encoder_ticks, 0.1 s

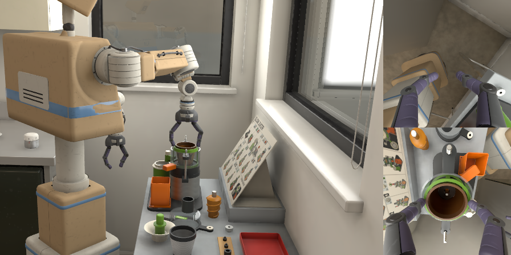R joints 94 -4 -118 52 -69 19 15, 475 -115 1003, 0 0 -100, -70 72 0, 87, tips 0 -52 146, 0 51 146. L joints 73 21 -119 74 -51 -6 -53, 386 240 832, 0 0 -100, 95 -30 0, 35, tips 0 26 146, 0 -26 146. Torso joints 647. Base. Camera -775 -1276 1525, 72 65 -26, 68 -73 4
3114,2004,705,2644,1263,2267,2216,87,0,-52,146,0,51,146,2881,2289,689,2887,1463,1981,1449,35,0,26,146,0,-26,146,647,0,0,2048

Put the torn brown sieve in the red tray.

3104,1997,699,2629,1270,2269,2212,86,0,-52,146,0,51,147,2881,2289,688,2886,1463,1982,1449,35,0,26,146,0,-26,146,647,0,0,2048
